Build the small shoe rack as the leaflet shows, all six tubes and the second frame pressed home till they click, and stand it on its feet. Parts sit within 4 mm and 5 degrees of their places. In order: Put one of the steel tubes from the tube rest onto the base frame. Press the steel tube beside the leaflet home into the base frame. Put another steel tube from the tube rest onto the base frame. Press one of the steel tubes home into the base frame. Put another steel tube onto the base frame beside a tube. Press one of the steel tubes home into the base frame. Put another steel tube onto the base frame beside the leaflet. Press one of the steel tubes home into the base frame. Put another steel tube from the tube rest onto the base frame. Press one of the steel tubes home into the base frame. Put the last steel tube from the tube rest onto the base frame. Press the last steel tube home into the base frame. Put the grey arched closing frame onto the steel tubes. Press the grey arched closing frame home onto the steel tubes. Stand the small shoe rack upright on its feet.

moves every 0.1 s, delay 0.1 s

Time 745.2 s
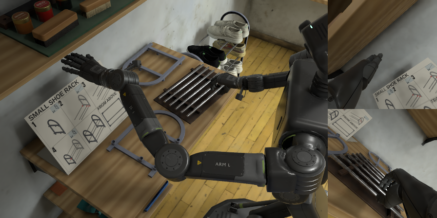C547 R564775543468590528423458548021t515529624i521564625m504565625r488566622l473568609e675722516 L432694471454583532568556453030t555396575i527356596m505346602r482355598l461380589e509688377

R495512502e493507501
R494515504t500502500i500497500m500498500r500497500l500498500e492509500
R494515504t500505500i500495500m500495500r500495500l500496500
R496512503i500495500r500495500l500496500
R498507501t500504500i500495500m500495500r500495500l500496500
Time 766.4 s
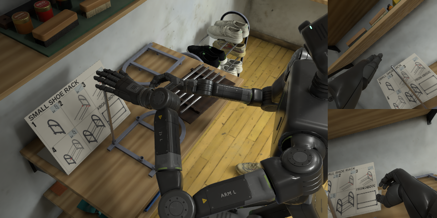C547 R492746515415548476454456577021t515529625i521565625m504565625r487565621l473568609e621750506 L464693448454583532568556453030t555396575i527356596m505346602r482355598l461380589e512697348

R548510521514501485500
R547510521514500486500e541471532
R547510521514500486500
R547510521514501485500
R547511521513501485500
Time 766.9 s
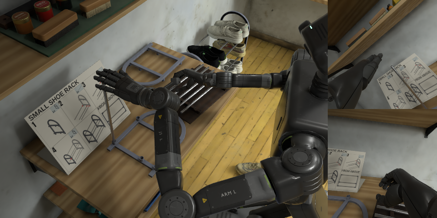C547 R517753527430571492443451566021t515529625i521565625m504565625r487565621l473568609e643737522 L464693449454583532568556453030t555396575i527356596m505346602r482355598l461380589e512697348

R547511521513501486500
R546511520514501486500e532464514
R546512520514501485500e528464512
R544512520514501486500e525468508
R542514520513501486500
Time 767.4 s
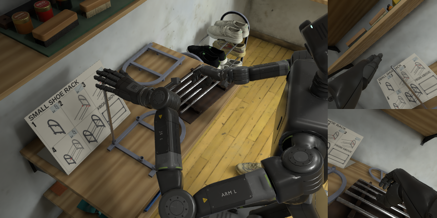C547 R544760540453587515431453554021t515529625i521565625m504565625r487565621l473568609e662716531 L464693449454583532568556453030t555396575i527356596m505346602r482355598l461380589e512697348

R534517517510501489500
R525521513508501491500
R513523509505501495500
R505522506503500497500
R500517503
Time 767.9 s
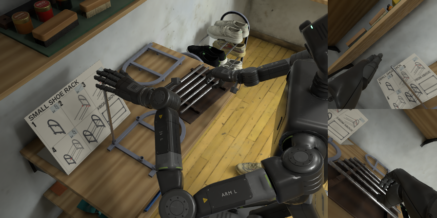C547 R558770548466590528424456549021t515529625i521565625m504565625r487565621l473568609e668713530 L465693449454583532568556453030t555396575i527356596m505346602r482355598l461380589e512697348

R499512501
R498505499
hold
hold
hold
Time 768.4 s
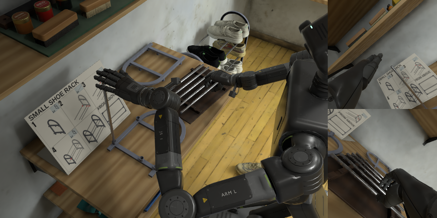C547 R557775549467590529424456548021t515529625i521565625m504565625r487565621l473568609e667717527 L464693449454583532568556453030t555396575i527356596m505346602r482355598l461380589e512697348

hold
hold
R499499499 L499500498
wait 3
R498503499e497502501
R496508500
R495512502
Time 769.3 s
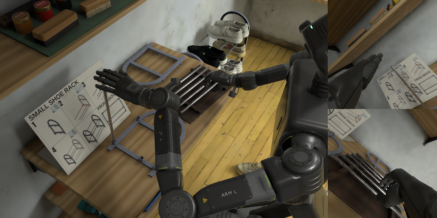C547 R557776549467590529424456548021t515529625i521565625m504565625r487565621l473568609e666718527 L464693448454583532568556453030t555396575i527356596m505346602r482355598l461380589e512697348

R494515503t500505500i500498500m500497500r500498500l500498500
R494514503t500507500i500495500m500495500r500496500l500495500
R495511503m500495500
R498506501t500506500i500495500m500495500r500496500l500495500
R500502500t500501500i500495500m500495500r500496500l500496500
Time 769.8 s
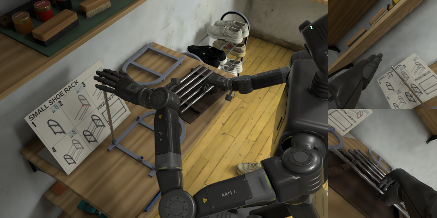C547 R554783551467590529424456548012t515534625i521561625m504561625r487562621l473564609e663724525 L464693448454583532568556453030t555396575i527356596m505346602r482355598l461380589e512697348

R500500500i499500500m500495500r500496500l500495500
Rt500505498i500497499m500499499r500494500l500494500
Rt500512497i500495498m500499499r500495500
Rt501517494i500491497m500498498
Rt501517494i499491497m500496498
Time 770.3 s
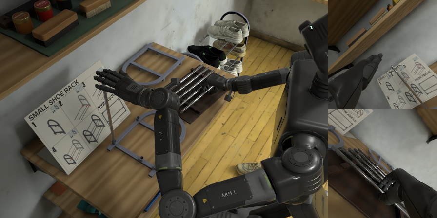C547 R554784551467590529424456548008t515536625i521560626m504558625r487555621l473556609e663724525 L464693448454583532568556453030t555396575i527356596m505346602r482355598l461380589e512697348

R500499499i499490497r501497499
hold
hold
R500495499
R500490499
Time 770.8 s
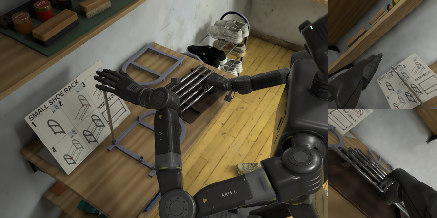C547 R554784551467590529424456548006t516537624i521559626m504558625r487555622l473555609e663724525 L464693449454583532568556453030t555396575i527356596m505346602r482355598l461380589e512697348

R499482498
R498476496e500483513
R493471491498500501500e497482515
R487470485495500503500e494486514
R480473476492499504500e490496510
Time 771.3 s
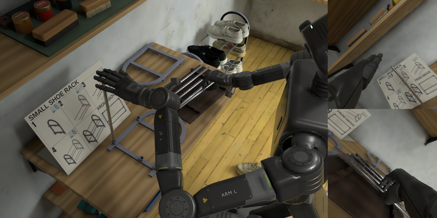C547 R553775550467590528424457548006t516537624i521560626m504558625r488555622l473555609e663718530 L464693449454583532568556453030t555396575i527356596m505346602r482355598l461380589e512697348

R474475468490498505500e485505506
R470477462488498506500e481513502
R467478459487498507500e477518499
R466479458487498507500e474522496
R466479459487498507500e472525493
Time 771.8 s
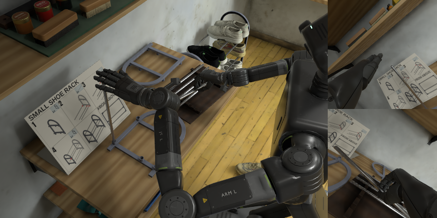C547 R539763533458590511427459555006t516537624i521560626m504558625r488555622l473555609e655721532 L464693448454583531568556453030t555396575i527356596m505346602r482355598l461380589e512697348

R467480459487498507500e471526490
R466480459487498508500e469526487
R466480459487498508500 L500499499
R467480459487497507500t500515495
R467481459487497507500
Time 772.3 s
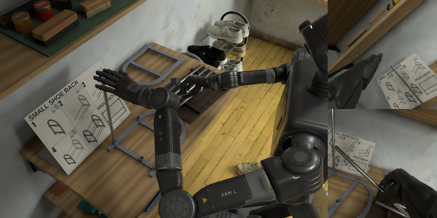C547 R521753511447584489430464561006t516537624i521560626m504558625r488555622l473555609e639735526 L464693449454583532568556453030t555396575i527356596m505346602r482355598l461380589e512697348

R467480459487498507500
R467480458487498507500
R467480459487498507500e462517475
R467481459487498507500e463514473
R468482459487499507500e465513470
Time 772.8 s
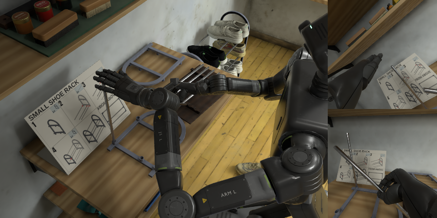C547 R504743489439572468431470566006t516537624i521560626m504558625r488555622l473555609e620746514 L464694448454583532568556453030t555396575i527356596m505346602r482355598l461380589e512697348

R468485458487498508500
R468490457487498508500
R468494456486498508500e474508463
R469498456486498507500e475502473
R470502456486498507500e475497484
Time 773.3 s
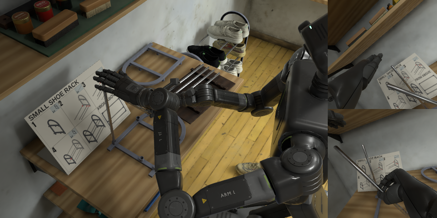C547 R486736466432554451432478570006t516537624i521560626m504558625r488555622l473555609e603751496 L464694448454583532568556453030t555396575i527356596m505346602r482355598l461380589e512697348

R471505459487498507500e476495488
R475508463490499506500e480497480
R479510469493499504500
R485512476496500502500t499514495r500497498
R490512483498500501500
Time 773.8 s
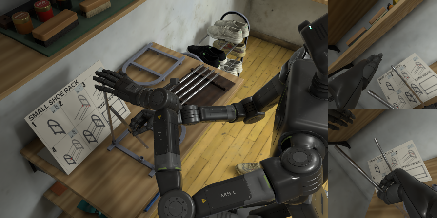C547 R472739445429536440432485572006t516537624i521560626m504558625r488555622l473555609e592750485 L464694448454583532568556453030t555396575i527356596m505346602r482355598l461380589e512697348

R494509489
R497505495
R499502499
Rr501499499
hold
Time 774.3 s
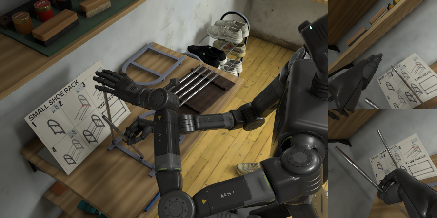C547 R468743440429534439432486572006t515537624i521560626m504557625r487554621l473555609e591750478 L464694448454583532568556453030t555396575i527356596m505346602r482355598l461380589e512697348

hold
hold
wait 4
R502499502
hold
hold
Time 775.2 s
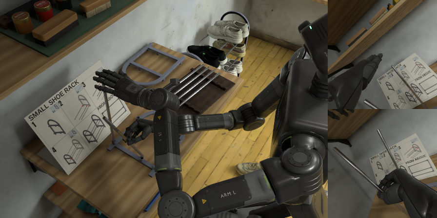C547 R468743440429534439432486572006t515537624i521560626m504558625r488555621l473555609e591750478 L464694448454583532568556453030t555396575i527356596m505346602r482355598l461380589e512697348

hold
R502499501499500501500
R503501502499500502500i500489496r500499500
R504504503499500503500
R503505503
R501505501
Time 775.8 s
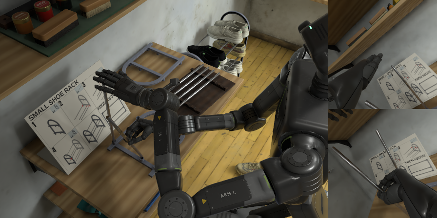C547 R469745441428532439432485572006t515537624i522559626m504558625r488556621l473555609e593751477 L464694448454583532568556453030t555396575i527356596m505346602r482355598l461380589e512697348

R499503498499499501500
R499502498499500502500
R500501500499500502500 L502500502
R504500503498500503500 L505504506
R507500506496500504500 L509508510
